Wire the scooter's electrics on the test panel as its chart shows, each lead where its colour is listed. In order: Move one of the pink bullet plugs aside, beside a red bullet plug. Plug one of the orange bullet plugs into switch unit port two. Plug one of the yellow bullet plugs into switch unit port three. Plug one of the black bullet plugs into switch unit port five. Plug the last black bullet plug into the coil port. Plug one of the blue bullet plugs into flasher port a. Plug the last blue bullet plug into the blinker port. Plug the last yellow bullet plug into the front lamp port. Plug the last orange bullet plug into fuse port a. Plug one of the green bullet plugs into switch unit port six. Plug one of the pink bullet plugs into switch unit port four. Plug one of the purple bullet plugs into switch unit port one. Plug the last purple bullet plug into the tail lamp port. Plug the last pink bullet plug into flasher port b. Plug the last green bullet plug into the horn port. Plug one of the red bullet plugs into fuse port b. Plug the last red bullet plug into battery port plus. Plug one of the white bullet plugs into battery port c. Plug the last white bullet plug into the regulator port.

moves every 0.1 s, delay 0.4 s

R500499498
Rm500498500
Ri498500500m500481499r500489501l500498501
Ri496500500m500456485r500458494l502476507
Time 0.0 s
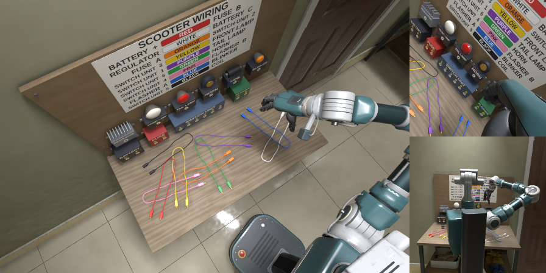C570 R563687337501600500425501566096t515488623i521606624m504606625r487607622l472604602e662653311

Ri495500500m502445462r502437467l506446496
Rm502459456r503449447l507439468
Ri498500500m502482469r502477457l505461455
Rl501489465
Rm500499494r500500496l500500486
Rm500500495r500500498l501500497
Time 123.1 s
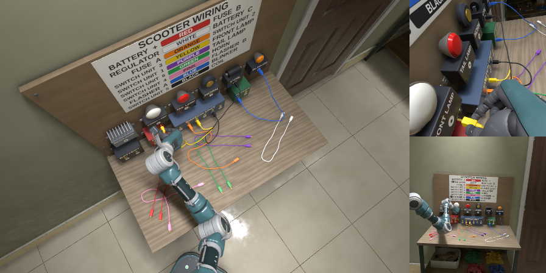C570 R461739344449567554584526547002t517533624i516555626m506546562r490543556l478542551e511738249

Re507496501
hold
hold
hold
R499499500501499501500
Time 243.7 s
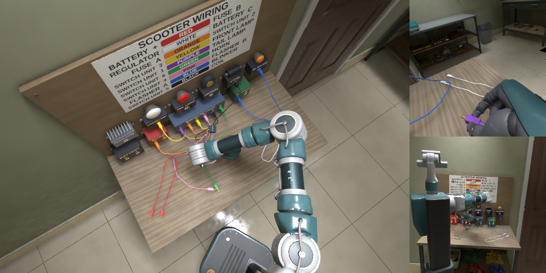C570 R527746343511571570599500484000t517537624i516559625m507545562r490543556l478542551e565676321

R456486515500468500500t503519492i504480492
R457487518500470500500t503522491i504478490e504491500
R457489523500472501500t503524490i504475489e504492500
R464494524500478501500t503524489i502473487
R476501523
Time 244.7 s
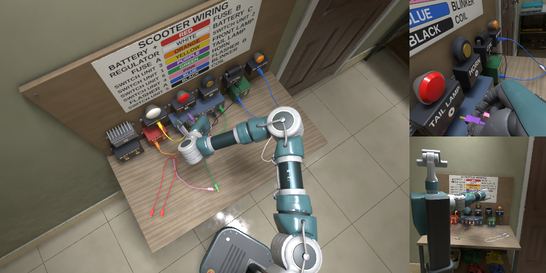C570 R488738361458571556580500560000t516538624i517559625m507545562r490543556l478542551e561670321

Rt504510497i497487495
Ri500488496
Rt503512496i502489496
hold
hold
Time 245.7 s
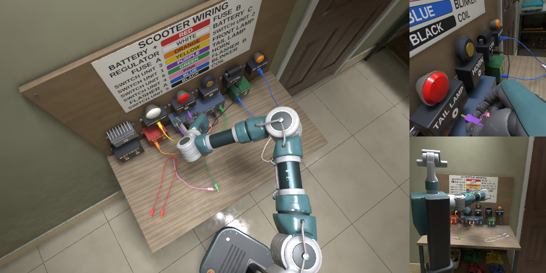C570 R488738361458571557580500560000t518537624i516559625m507545562r490543556l478542551e561670321

R500499501
hold
hold
hold
hold
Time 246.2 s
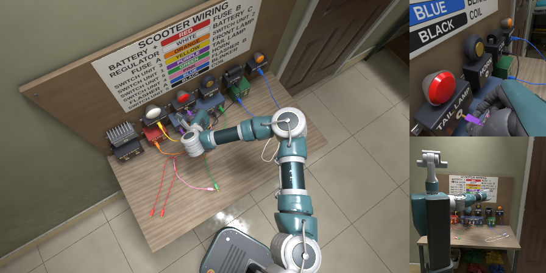C570 R488738364454574549574500568000t518537624i516559625m507545562r490543556l478542551e566671321

R501500500500499500500
R500500502
R499500504500499500500t500511496i502488496
R497499504
R498499502
R499499500
Rt502514496i502485495
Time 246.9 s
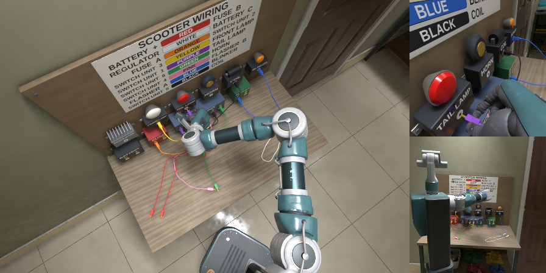C570 R488738365454574549573500568000t518537624i516559625m507545562r490543556l478542551e566671320

Rt502517494i503483493
Rt503521492i504479491
R497499501500501500500t502523491i504477490
R495500503500503500500t502526489i503474488
R492499503500505501500t503525489
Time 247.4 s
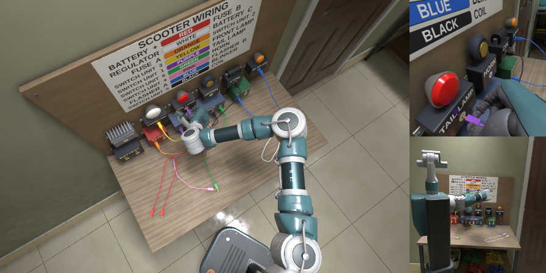C570 R487739366454574549573500569000t517537624i516559625m507545562r490543556l478542551e565671321

R491499503500505501500t505525489
R492499503500503500500
hold
hold
R495500501501500501500
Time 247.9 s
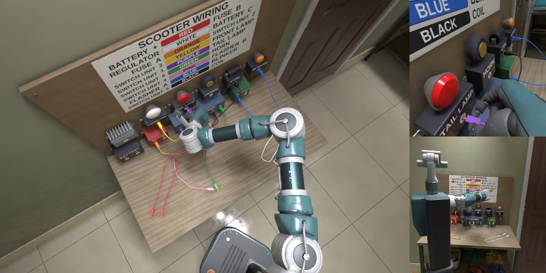C570 R487738367456574551576501565000t515538624i517559625m507545562r490543556l478542551e561671321

hold
Rt507525489i504475488
hold
hold
R496500502
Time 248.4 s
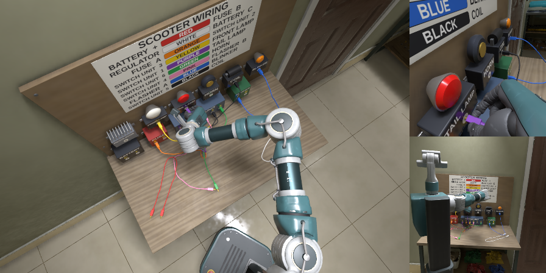C570 R486738367458574552578500562000t515538624i517559625m507545562r490543556l478542551e560671321

R495501503500500500500
R494500503500502500500
R493500503
R493500503500501501500
hold
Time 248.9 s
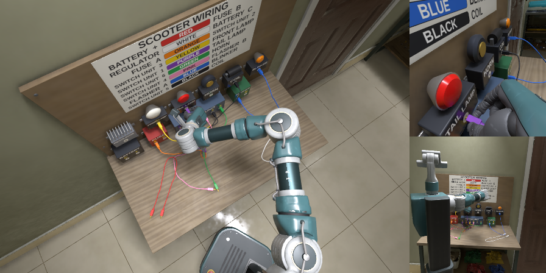C570 R486739367458574552578500563000t516538624i516559625m507545562r490543556l478542551e560672321

hold
R495501504
R495501505501500501500
R495501505501501501500
hold
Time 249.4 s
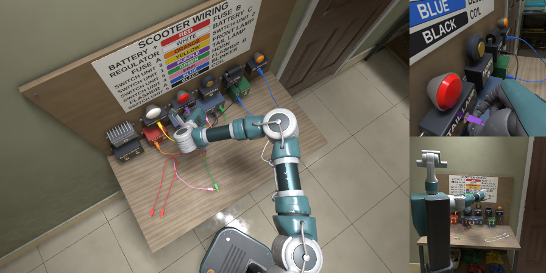C570 R485738367459574553580501560000t516538624i516559625m507545562r490543556l478542551e558672321

R495501503500500500500
R496500502500500500500
hold
hold
R498500501t504513496i502487496
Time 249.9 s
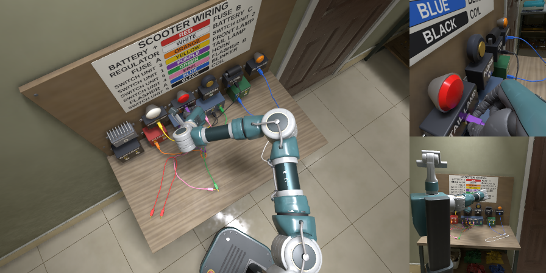C570 R485739368460574554581500559000t516538624i516559625m507545562r490543556l478542551e558672321

R500499500t501500500i500499500
R500499500t500499500i500501500
Rt500499500i500501500
Rt500498500i500502500
R502498496500501500500t500497500i500502500
R507492487500505500500t500489500i500509500m500499504r500498503l500499503
